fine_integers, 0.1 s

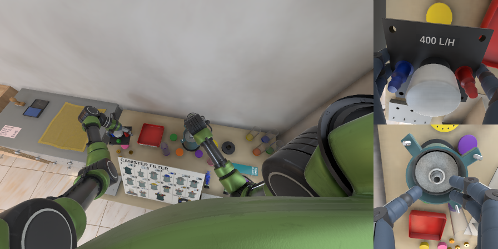R 443 -137 177, 0 0 -100, -98 17 0, 37, tips 0 -28 145, 12 27 146, -12 26 146. L 563 286 111, 0 0 -100, -26 -97 0, 113, tips 0 64 146, 12 -66 147, -12 -66 147. Base. Head -14 63. Camera 95 -15 984, 44 -11 -89, -25 -97 0
44263,-13749,17745,-20180,24052,-25,3721,0,-2783,14505,1151,2660,14631,-1151,2636,14614,56253,28574,11093,-31118,4129,12,11313,0,6424,14575,1152,-6601,14704,-1151,-6597,14670,0,0,0,-2505,10972

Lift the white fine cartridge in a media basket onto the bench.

44245,-13772,14052,-20165,24041,-26,3681,0,-2790,14501,1152,2670,14625,-1152,2646,14608,56250,28566,11214,-31115,4130,22,9814,0,2146,14518,1152,-2912,14909,-1151,-2798,14871,0,-8,-1,-2493,10971
